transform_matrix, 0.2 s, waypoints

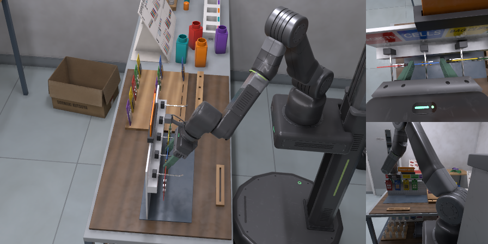R 571 382 192, 49 0 -87, 2 -100 1, 68. Base. Camera 491 1485 1375, 3 -73 -68, -100 -7 4
matrix: 0.870 0.019 0.493 0.571 0.019 -1.000 0.004 0.382 0.493 0.006 -0.870 0.192; gripper: 0.068
base: 0.000 0.000 0.000

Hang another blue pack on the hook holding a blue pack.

matrix: 0.870 0.018 0.492 0.559 0.017 -1.000 0.006 0.380 0.492 0.003 -0.871 0.213
